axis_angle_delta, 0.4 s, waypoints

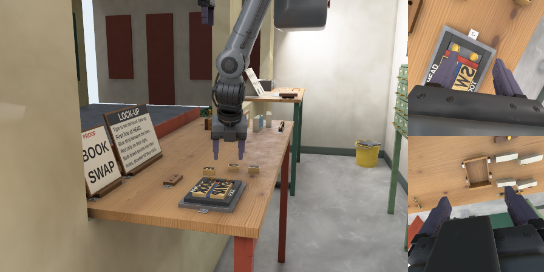R 446 -294 550, 0 0 -100, 0 -100 0, 94. L 166 469 114, 12 -40 -91, -96 -27 0, 60. Base. Camera -73 1505 395, 28 -94 -21, -96 -29 -1

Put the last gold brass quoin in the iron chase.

right position: 0.0 0.0 0.0
left position: 0.0 0.2 0.6; rotation: 0.93 0.37 -0.07 4.8; gripper: 7.2
base: 0.0 0.0 0.0
